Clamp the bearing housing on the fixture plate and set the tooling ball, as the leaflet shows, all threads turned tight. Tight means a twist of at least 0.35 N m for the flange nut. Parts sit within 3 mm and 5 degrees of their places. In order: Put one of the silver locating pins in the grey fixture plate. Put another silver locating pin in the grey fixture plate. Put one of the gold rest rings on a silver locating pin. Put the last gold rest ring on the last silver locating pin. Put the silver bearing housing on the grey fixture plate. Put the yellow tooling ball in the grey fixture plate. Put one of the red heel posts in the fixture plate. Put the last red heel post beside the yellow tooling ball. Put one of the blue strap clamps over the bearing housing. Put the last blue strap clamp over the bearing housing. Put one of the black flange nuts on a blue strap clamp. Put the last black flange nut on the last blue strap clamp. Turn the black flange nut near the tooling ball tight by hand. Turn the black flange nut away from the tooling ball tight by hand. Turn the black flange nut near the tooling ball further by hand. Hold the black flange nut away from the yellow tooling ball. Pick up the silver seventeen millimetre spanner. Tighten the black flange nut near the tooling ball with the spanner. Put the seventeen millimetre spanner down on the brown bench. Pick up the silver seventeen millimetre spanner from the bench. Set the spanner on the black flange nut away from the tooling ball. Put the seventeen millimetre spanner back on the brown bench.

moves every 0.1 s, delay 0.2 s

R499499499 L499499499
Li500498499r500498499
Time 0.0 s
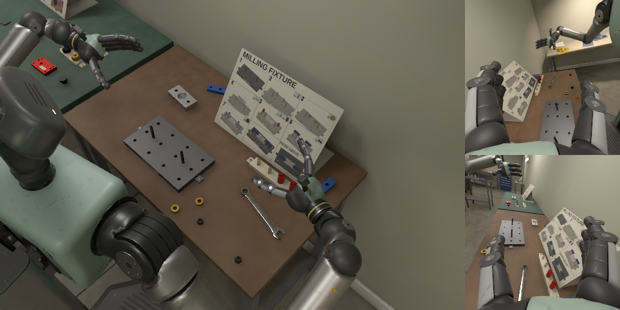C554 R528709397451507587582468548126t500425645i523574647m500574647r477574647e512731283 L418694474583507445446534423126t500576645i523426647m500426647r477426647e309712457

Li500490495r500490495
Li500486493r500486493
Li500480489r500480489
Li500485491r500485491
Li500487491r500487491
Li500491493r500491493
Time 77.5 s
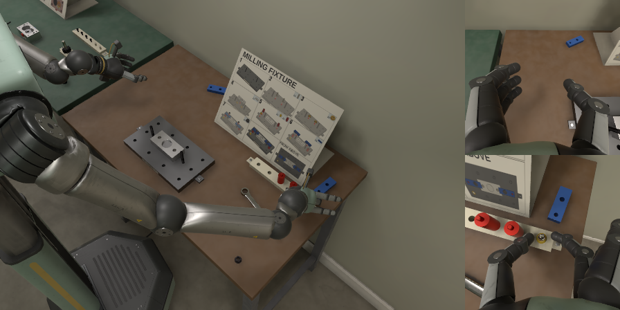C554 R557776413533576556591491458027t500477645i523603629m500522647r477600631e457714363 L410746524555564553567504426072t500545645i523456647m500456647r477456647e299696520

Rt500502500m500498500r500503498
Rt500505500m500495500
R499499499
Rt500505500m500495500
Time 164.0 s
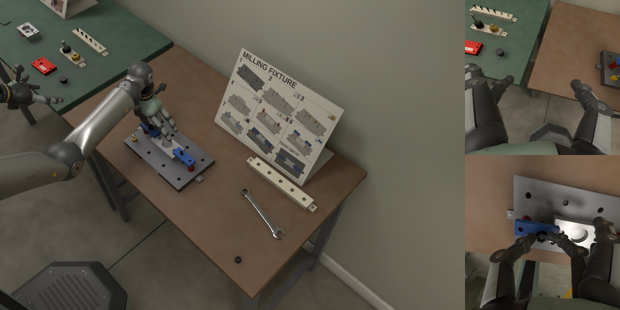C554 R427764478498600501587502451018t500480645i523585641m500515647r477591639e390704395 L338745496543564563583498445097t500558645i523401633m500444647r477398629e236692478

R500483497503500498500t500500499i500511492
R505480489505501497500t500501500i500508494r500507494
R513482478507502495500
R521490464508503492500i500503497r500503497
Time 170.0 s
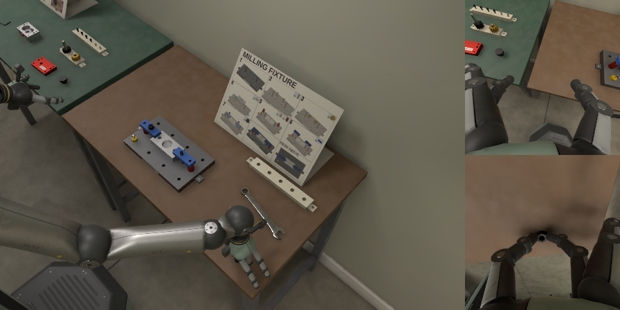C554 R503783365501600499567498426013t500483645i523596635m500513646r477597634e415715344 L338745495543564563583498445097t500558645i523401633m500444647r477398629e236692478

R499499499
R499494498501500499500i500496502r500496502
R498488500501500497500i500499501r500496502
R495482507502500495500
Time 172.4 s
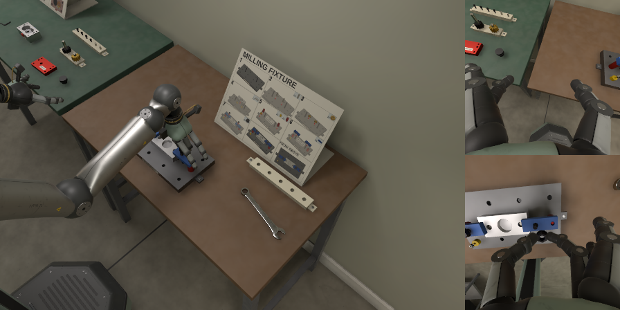C554 R457754448506600503571498430013t500483645i523585641m500514647r477584642e398715377 L338745496543564563583498445097t500558645i523401633m500444647r477398629e236692478

R500506499
R500504498
R499502498
R500501499
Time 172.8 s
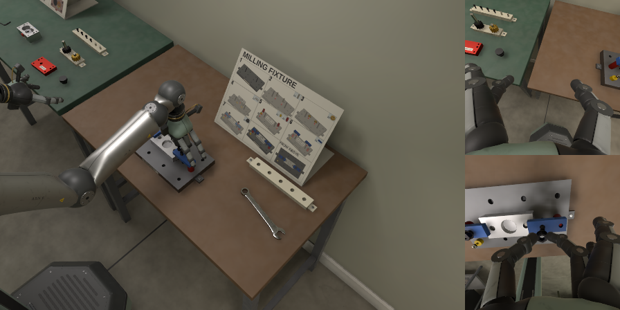C554 R456758451501600499572499430013t500483645i523585641m500514647r477584642e399712380 L338745495543564563583498445097t500558645i523401633m500444647r477398629e236692478

R500501499
hold
hold
hold
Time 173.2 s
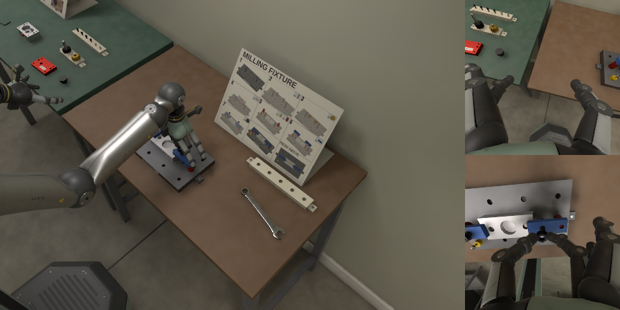C554 R456759451501600499572499430013t500483645i523585641m500514647r477584642e399712380 L338745495543564563583498445097t500558645i523401633m500444647r477398629e236692478

hold
hold
hold
R500499498
R501499497
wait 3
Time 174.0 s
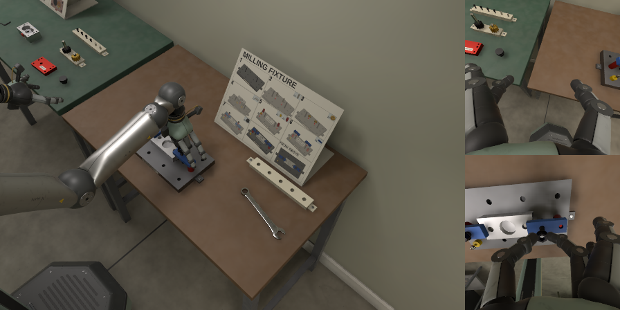C554 R456759450501600500572499430013t500483645i523585641m500514647r477584642e399712380 L338745495543564563583498445097t500558645i523401633m500444647r477398629e236692478

R500502498
R501505498
R501505498499500500500
R500503499
R500503499
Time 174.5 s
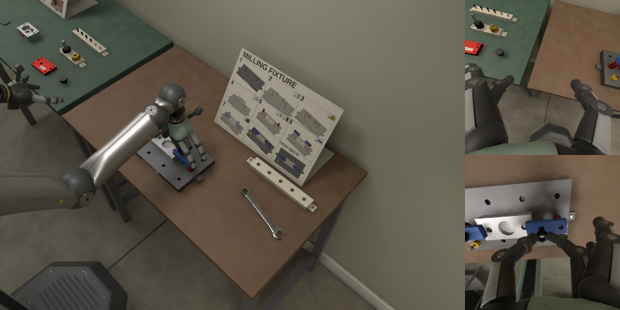C554 R456760450501600499572499430013t500483645i523585641m500514647r477584642e399712380 L338745495543564563583498445097t500558645i523401633m500444647r477398629e236692478

R500502498
R500502498
R500502498
R500501498
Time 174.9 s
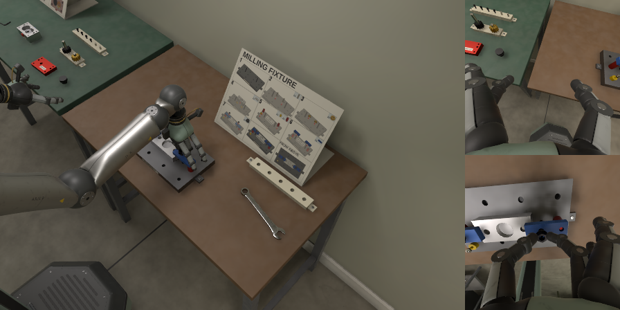C554 R456762450501600498572498430013t500483645i523585641m500514647r477584642e399712380 L338745496543564563583498445097t500558645i523401633m500444647r477398629e236692478

hold
R500500498
hold
hold
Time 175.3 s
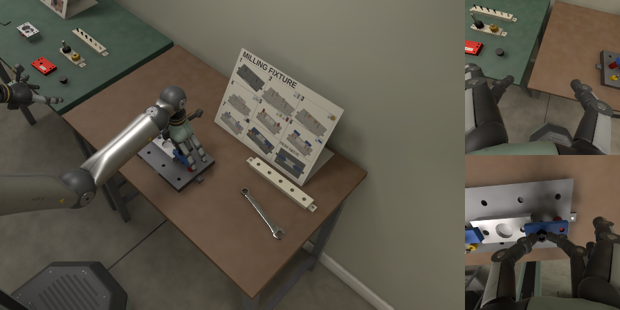C554 R456763450501600499572498430013t500483645i523585641m500514647r477584642e399712380 L338745496543564563583498445097t500558645i523401633m500444647r477398629e236692478

hold
R500501498
R500503499500504500500
R500503498500520500500
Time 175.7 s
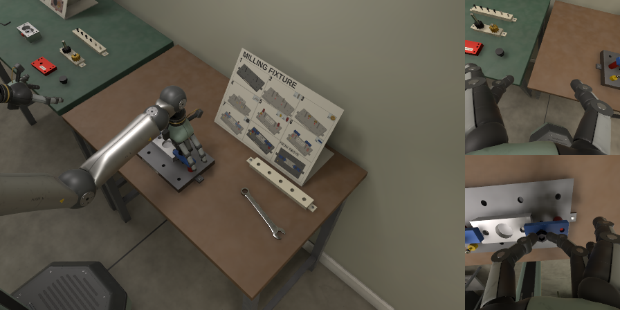C554 R456763450501600499572498430013t500483645i523585641m500514647r477584642e399712380 L338745496543564563583498445097t500558645i523401633m500444647r477398629e236692478

R500501497500536500500
R500500497500544500500
R500500498500547500500t500504499m500495498
R500501498500546500500t500501500m500498500
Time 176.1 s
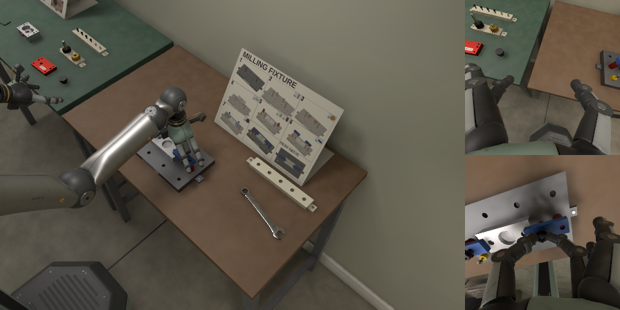C554 R456764450500600499549499413013t500483645i523585641m500513646r477584642e399712380 L338745495543564563583498445097t500558645i523401633m500444647r477398629e236692478

R499500498499543500500t500499500m500501500
R499500498499526500500
R500500498500509500500t500499500m500501500
Rt500499500
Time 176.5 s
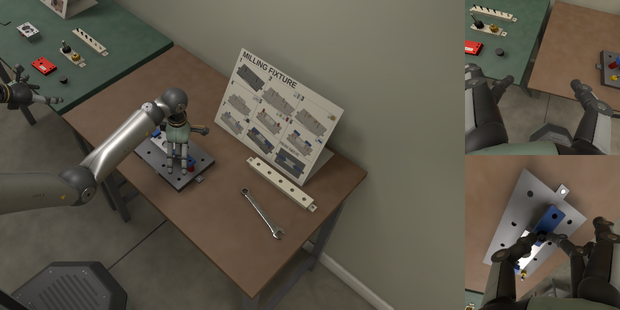C554 R456764450499600499483499401014t500482645i523585641m500514647r477584642e400711381 L338745495543564563583498445097t500558645i523401633m500444647r477398629e236692478

Rt500497500m500503500
Rt500493500i500506497m500509500r500506496
Ri500511493m500508500r500512492
Rt500497500i500512492m500505500r500513491
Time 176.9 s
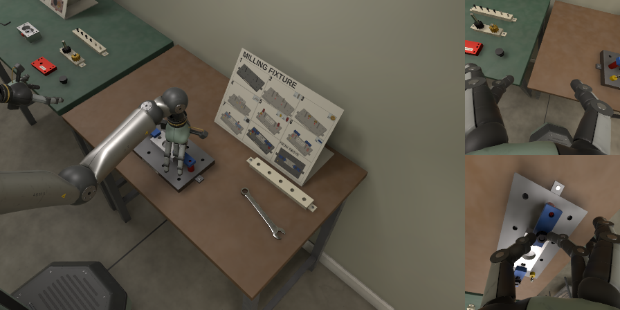C554 R456764450499600499475499403018t500480645i523585641m500515647r477584642e400711382 L338745495543564563583498445097t500558645i523401633m500444647r477398629e236692478

R500497499i500511492m500501500r500511492
R500490499502500499500t500501500i500508494r500508494
R499485498503499497500i500505496r500505496
R497485495504494495500
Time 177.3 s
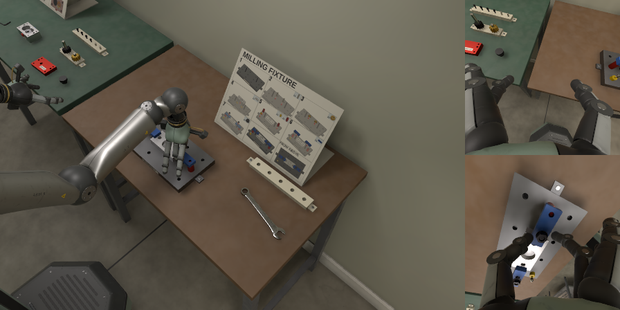C554 R456764450499600499475499403030t500475645i523597634m500522647r477597634e400711382 L338745495543564563583498445097t500558645i523401633m500444647r477398629e236692478

R496488494505487493500i500501499r500501499
R493493492506481491500
R492496491506477489500
R491498490506474488500
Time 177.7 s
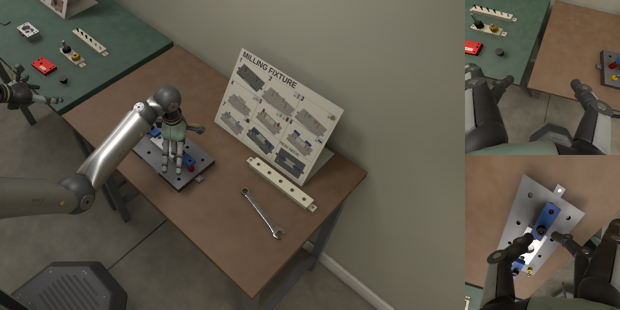C554 R455758449506600505485506401029t500476645i523602630m500522647r477601631e398715376 L338745495543564563583498445097t500558645i523401633m500444647r477398629e236692478

R491499490506472488500i500502498
R491499489505472488500
R490499490503472487500
R490500490502472486500
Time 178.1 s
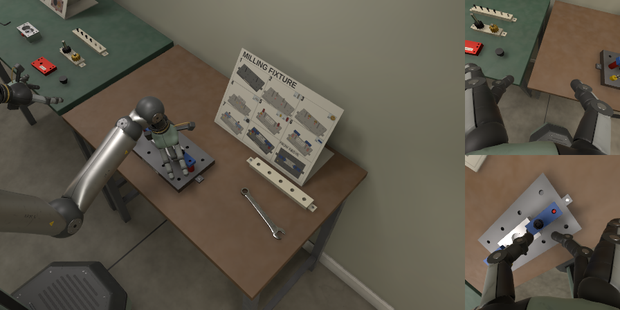C554 R451757446519596519525514404029t500476645i523601631m500522647r477601631e390724364 L338745495543564563583498445097t500558645i523401633m500444647r477398629e236692478

R490501490501472486500
R491501490499475487500
R492501491498478488500
R494501492499481490500
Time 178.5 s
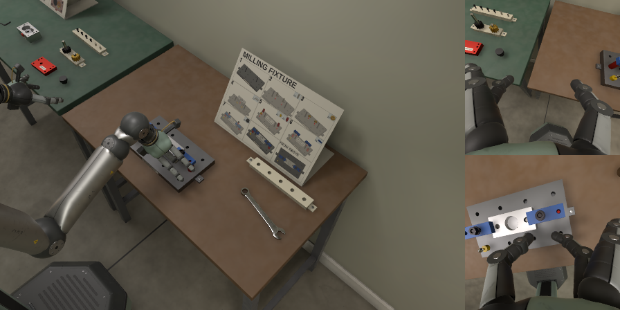C554 R447757442527591532565507425029t500476645i523601631m500522647r477601631e380729354 L338745495543564563583498445097t500558645i523401633m500444647r477398629e236692478

R495501493499484492500e490503488
R496500495500489494500
R497500496500492496500
hold
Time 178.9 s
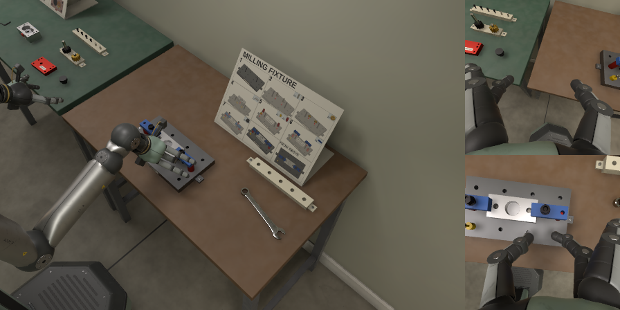C554 R444757439531587538585493447029t500476645i523601631m500522647r477601631e374731347 L338745495543564563583498445097t500558645i523401633m500444647r477398629e236692478

hold
R500499499500500500500
hold
B501498500
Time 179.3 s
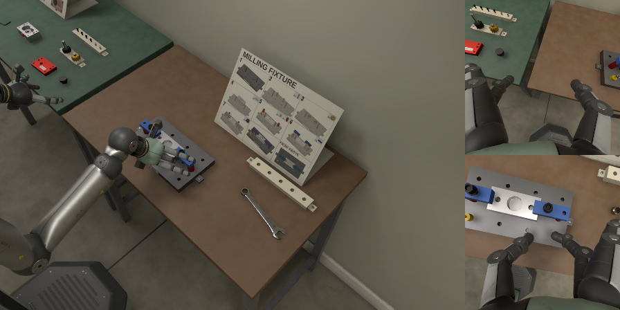C554 R443757439532586540588490453029t500476645i523601631m500522647r477601631e373732345 L338745495543564563583498445097t500558645i523401633m500444647r477398629e236692478

B503489500
B505475500
B508462499
B509458499
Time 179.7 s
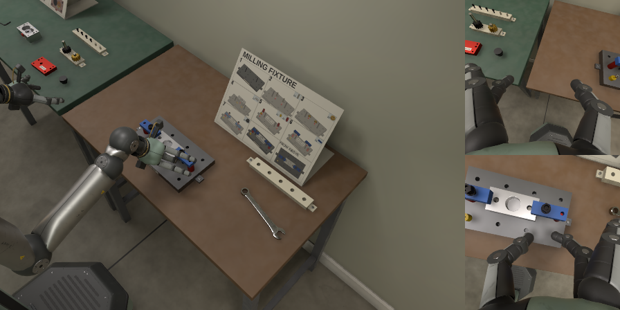C554 R445757438532586540588489454029t500476645i523601631m500522647r477601631e375732344 L340746495543564563583498445097t500558645i523401633m500444647r477398629e237692478

B508463499
B505477500
hold
hold
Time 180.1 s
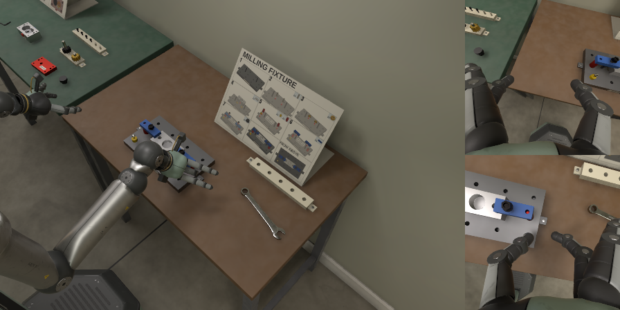C554 R463758426531586541588491453029t500476645i523601631m500522647r477601631e388732335 L358745483543564563583499445097t500558645i523401633m500444647r477398629e252692468

Rr500502498
hold
hold
hold
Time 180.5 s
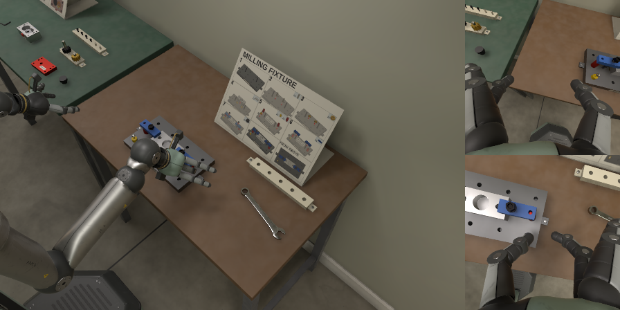C554 R460757428532586540588489453029t500476645i523601631m500522647r477601631e390732334 L354746485543564563583498445097t500558645i523401633m500444647r477398629e253691468

Rr500503497
hold
hold
hold
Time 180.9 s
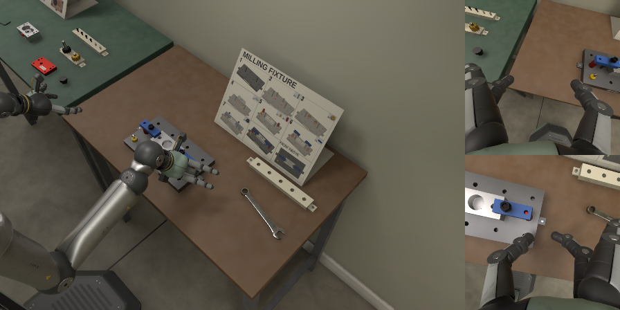C554 R462757427532586540588490453029t500476645i523601631m500522647r477601631e390732334 L357745484543564563583499445097t500558645i523401633m500444647r477398629e254692467

R499499502498496499500 L507499498497498497500t500498500m500503500
R499498506496492499500 L517499497493495495500t500495500m500506500
R499498509494488499500 L524500496490493493500t500491500m500510500
R498498512493485499500 L528501495488492491500t500489500m500511500e500513490
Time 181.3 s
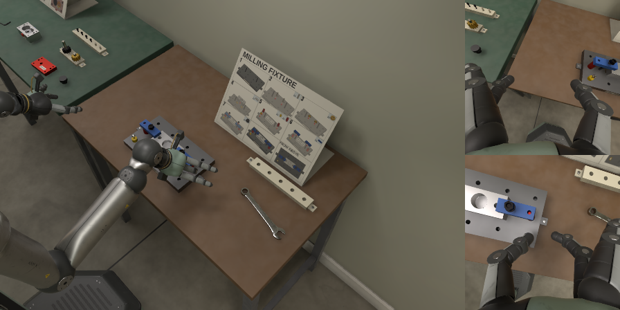C554 R461757429531586540590488457029t500476645i523601631m500522647r477601631e391732335 L358745484544565562584494447095t500558645i523401633m500445647r477398629e254691468

R496497513492484499500 L528501494487492490500t500491500m500512500e499527476
R496496512491484498500 L526501494487491490500t500493500m500512500
R496497512491484499500 L526501494487491490500t500494500m500512500
R497498512491484500500 L528502494486490491500t500494500m500512500
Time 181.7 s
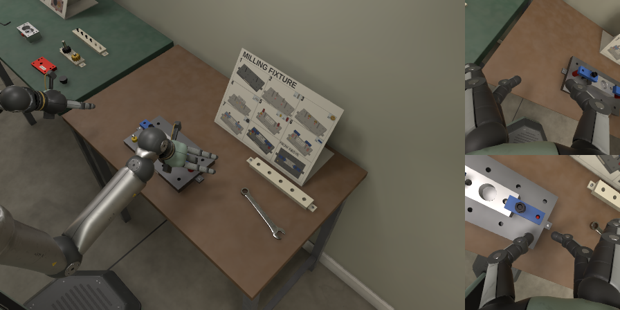C554 R460756434524590536596482480029t500476645i523601631m500522647r477601631e393730343 L371746483545570556588474461072t500548645i523401633m500458647r477398629e255698464

R497498513491483501500 L530504495485488493500t500493500m500512500
R497499514490482502500 L533505496484486494500t500491500m500511500
R497500516488481503500 L538505496483484496500t500490500m500505500
R496500518487479504500 L545507495480480499500t500488500m500505500
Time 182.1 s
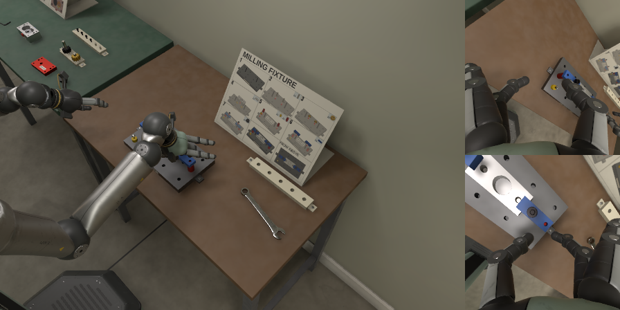C554 R458756440516595527598481508029t500476645i523601631m500522647r477601631e397727353 L384747482545575548589457484052t500541645i523401633m500472647r477398629e268721439

R495500518486478504500 L550509495478477503500t500488500
R496500515487481504500 L549509495478477507500t500497499i500496497m500503499
R497500511490486504500 L545509495478478510500t500490497i500498498m500517494r500503502
R497502507493490503500 L541509494479480511500t500498500i500497497m500501500r500499500e577474515
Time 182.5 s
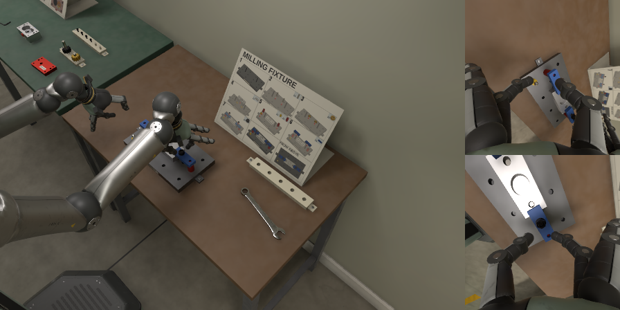C554 R456757448505599510591491541029t500476645i523601631m500522647r477601631e404719367 L404752480531589534588459526034t500529645i523401633m500478647r477398629e300730430

R497503503495494502500 L536507494481481510500t500496500i500498498m500497501e571469512
L530506496484484509500t500501501m500495502e561467507
L523507497488488508500t500498501m500496501e549470503
L515507498492492506500e536475501
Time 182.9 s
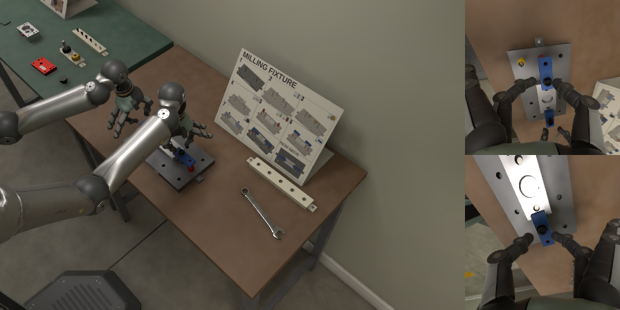C554 R455758451500600500585500553029t500476645i523601631m500522647r477601631e409712375 L421756478509599511579486560027t500526644i523398630m500481646r477398629e333720436

L507505498495495504500e523483500
L502502499e512491500
Lm500499500
hold
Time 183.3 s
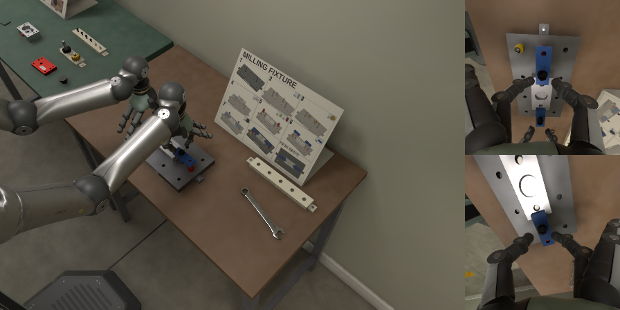C554 R455758450500600501585500553029t500476645i523601631m500522647r477601631e409712375 L427759477500600500572500569028t500524645i523398629m500479646r477398629e349709437

hold
L499499499
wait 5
L498499500
R498499500
hold
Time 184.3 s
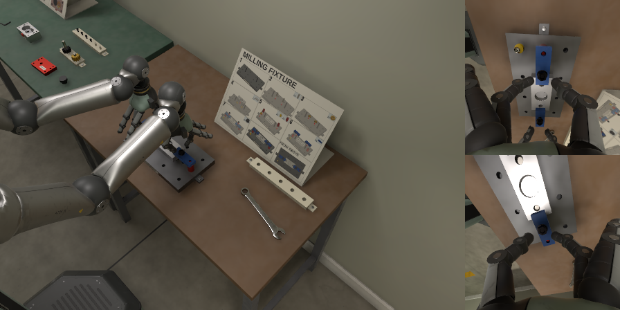C554 R455758451500600501585500553029t500476645i523601631m500522647r477601631e409712375 L427759477500600500572500569028t500524645i523398629m500478646r477398629e349710437

hold
hold
R500505499t500502500i500502498m500498500r500502498 L499504498t500499500m500501500
R500511499t500505499i500500499m500493498r500500499 L499510497t500496499i500502502m500506499r500502502
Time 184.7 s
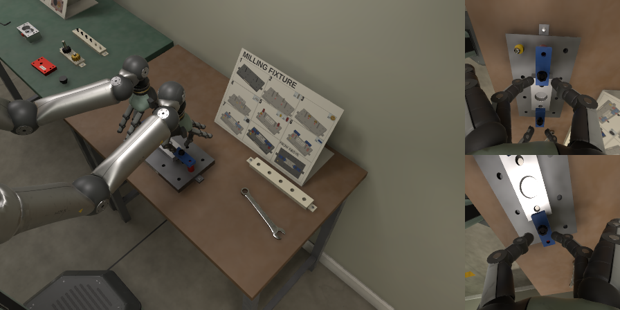C554 R455758451500600501585500553029t500476645i523601631m500522647r477601631e409712375 L427759478500600500572500569028t500524645i523398629m500478646r477398629e349710437

R499512499t500502500i500502498m500499500r500502498 L499512497t500498500i500499500m500501500r500499500
R499510499t500504500m500497500 L499509498t500495500m500503500e507495496
R499506499500498500500t500505500m500497501 L499505499500499500500t500495500m500504500
L499501500500498500500t500495500
